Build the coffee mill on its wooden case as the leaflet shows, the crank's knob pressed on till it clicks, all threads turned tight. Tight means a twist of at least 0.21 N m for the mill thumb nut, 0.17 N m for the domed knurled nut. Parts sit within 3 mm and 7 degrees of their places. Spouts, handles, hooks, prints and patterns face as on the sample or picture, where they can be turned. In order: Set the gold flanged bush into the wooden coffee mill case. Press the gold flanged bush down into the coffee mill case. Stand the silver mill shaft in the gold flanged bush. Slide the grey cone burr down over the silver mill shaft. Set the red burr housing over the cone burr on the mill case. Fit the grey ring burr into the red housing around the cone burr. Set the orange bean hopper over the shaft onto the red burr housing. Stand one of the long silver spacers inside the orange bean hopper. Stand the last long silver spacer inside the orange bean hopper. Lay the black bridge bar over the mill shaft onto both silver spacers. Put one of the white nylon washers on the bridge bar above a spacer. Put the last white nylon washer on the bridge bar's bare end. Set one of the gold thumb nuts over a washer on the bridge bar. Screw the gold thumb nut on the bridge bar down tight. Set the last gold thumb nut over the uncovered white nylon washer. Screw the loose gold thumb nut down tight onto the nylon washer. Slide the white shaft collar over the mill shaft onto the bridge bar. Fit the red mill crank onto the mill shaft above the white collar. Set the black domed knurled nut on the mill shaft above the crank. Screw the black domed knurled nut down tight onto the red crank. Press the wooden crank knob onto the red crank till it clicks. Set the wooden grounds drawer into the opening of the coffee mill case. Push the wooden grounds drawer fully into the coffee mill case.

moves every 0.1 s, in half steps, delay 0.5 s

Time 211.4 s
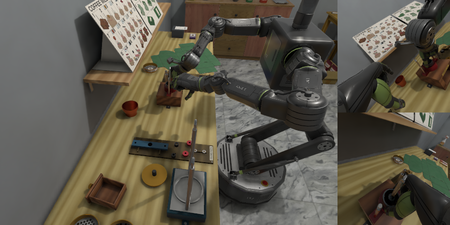C541 R504659498470595492470499595032t516514624i515578625m507545562r490543556l478541551e566595540 L513632442460587529571550450054t515500625i515406625m506456574r490460566l478461560e594587356

Rt500498500i500502500
Rt500497500i500503500
Rt500494500i500507500m500500501r500499501l500500501
Rm500499505r500498503l500499504
Rt499497500m500498507r501497504l500499503
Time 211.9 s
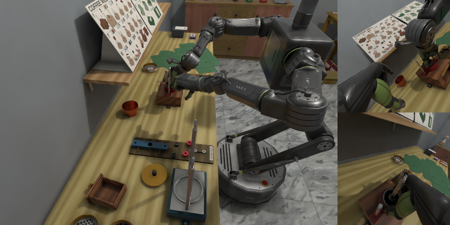C541 R503659498470595492470499595033t516514624i515578625m507545562r490543556l478541551e566596540 L514632442460587529571550450054t515500625i515406625m506456574r490460566l478461560e594587356

Rt499500500m500498508r500499506l501498505
R501492503m500500506l501500503
R501476503m500500504r500499503l500501503
R502456501r500500502l500500502
